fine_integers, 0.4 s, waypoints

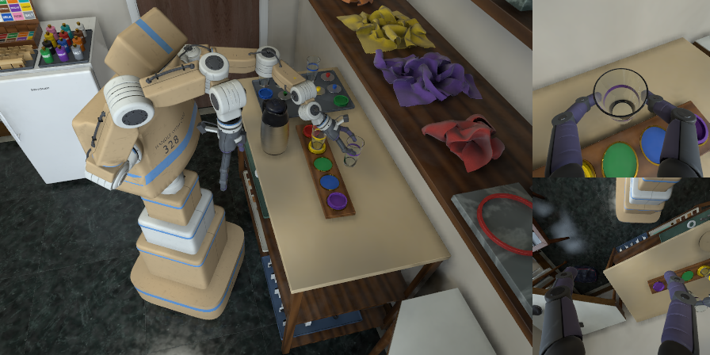R 368 -180 433, 0 0 -100, 0 100 0, 126, tips 0 -74 146, 0 74 147. L 690 275 166, 79 8 -61, 11 -99 0, 58, tips 0 37 146, 0 -37 146. Base. Camera 636 -809 1205, -17 61 -77, 96 28 2
36798,-17996,43259,3,-31397,32,12610,0,-7439,14612,0,7365,14673,69000,27492,16632,-27722,-1490,-13677,5768,0,3723,14577,0,-3705,14645,0,0,0

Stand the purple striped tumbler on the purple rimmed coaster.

36805,-18044,43254,2,-31396,9,12610,0,-7436,14613,0,7360,14675,68511,14326,16375,-28452,963,-14035,4272,0,1893,14201,0,-1105,14053,-15,21,-6
